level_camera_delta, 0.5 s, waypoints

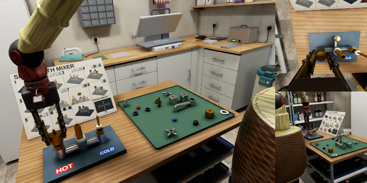R -309 365 479, 0 100 0, 88 0 47, 38. Base. Camera 486, -3 42 91, 100 7 0

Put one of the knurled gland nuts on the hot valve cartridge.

R501510500499500500487 B500500501
